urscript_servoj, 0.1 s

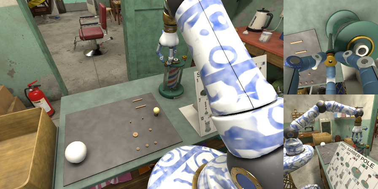R joints 10 49 -36 67 28 72 103, 564 -283 228, 0 -1 -100, -85 -53 1, 18, tips 0 -17 145, 14 9 146, -15 9 146. Torso joints 591. Base. Camera 103 212 589, 61 -44 -66, -59 -81 -1
servoj([0.1766, 0.8639, -0.6308, 1.1623, 0.4832, 1.2596, 1.8006])
rq_move(222)
set_thumb([0.000, -0.017, 0.145])
set_index([0.014, 0.009, 0.146])
set_middle([-0.015, 0.009, 0.146])
set_torso([0.591])
set_base([0.000, 0.000, 0.0000])

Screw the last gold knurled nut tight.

servoj([0.1258, 0.8864, -0.7294, 1.1678, 0.5572, 1.2785, 2.2607])
rq_move(249)
set_thumb([0.000, -0.005, 0.139])
set_index([-0.003, 0.002, 0.136])
set_middle([0.001, -0.002, 0.136])
